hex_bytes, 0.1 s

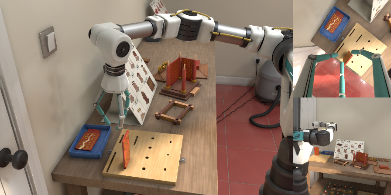R -117 555 819, -8 99 10, 99 9 -7, 44, tips 0 -22 199, 36 21 199, -19 11 200. Base. Camera 724, -1 49 87, 100 2 0

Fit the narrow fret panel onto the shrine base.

7EF8418307C17C3849BE8800800800800800800800800800800800800
